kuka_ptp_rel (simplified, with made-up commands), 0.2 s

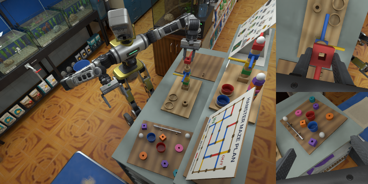R joints 98 85 -69 132 -107 77 48, 434 -320 245, 77 0 -64, 0 -100 0, 110. L joints 123 42 -94 81 -63 97 -18, 483 194 295, 12 -22 -97, -88 -47 0, 39. Torso joints 365. Base. Camera 1071 -462 1010, -60 27 -75, 55 82 -16

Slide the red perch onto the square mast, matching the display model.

L: PTP_REL {A1 -0.73, A2 0.31, A3 -0.13, A4 1.04, A5 -0.42, A6 -0.96, A7 0.38}
L: GRIP(0.2)
